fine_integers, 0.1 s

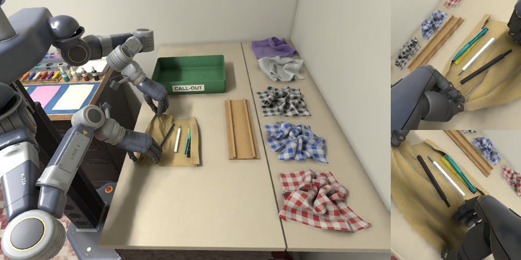R 368 -119 15, -1 0 -100, 98 21 -1, 54, tips 15 12 125, 21 81 125, 4 81 125, -13 82 122, -28 84 109. L 392 72 51, 0 0 -100, -96 26 0, 0, tips 14 -40 125, 21 -51 126, 2 -50 125, -13 -47 122, -28 -49 109. Base. Camera 602 -637 641, -7 71 -70, 100 4 -7
36769,-11861,1533,-19701,-24395,130,5413,1510,1220,12465,2119,8138,12503,399,8129,12507,-1271,8156,12154,-2770,8392,10921,39212,7166,5131,-19059,24971,94,0,1363,-4040,12491,2145,-5132,12597,208,-5028,12505,-1262,-4720,12207,-2793,-4903,10936,0,0,0

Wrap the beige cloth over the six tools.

36765,-11884,1287,-19705,-24391,134,5467,1526,1221,12470,2115,8144,12500,402,8142,12506,-1244,8160,12178,-2788,8374,10902,39209,7161,5132,-19061,24969,97,0,2086,-8095,10157,1791,-2709,11383,497,-4024,11954,-1261,-4801,12204,-2783,-4924,10934,-18,-15,2
